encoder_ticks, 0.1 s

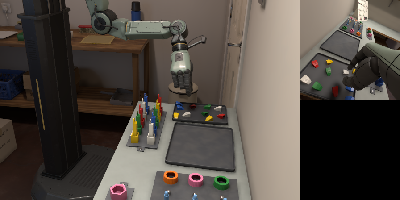R joints -3 10 84 -38 -81 95, 615 -102 99, 25 0 -97, 7 -100 2, 13, tips 19 33 149, 21 79 150, 8 52 88, -13 49 79. Torso joints 784. Base. Camera 864 -1290 617, -30 85 -42, 94 34 1
2020,2162,3008,1612,1126,3124,13,19,33,149,21,79,150,8,52,88,-13,49,79,784,0,0,2048

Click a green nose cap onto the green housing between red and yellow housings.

1987,2154,2945,1583,1259,3280,13,20,33,149,21,78,150,8,53,90,-13,49,79,784,0,0,2048
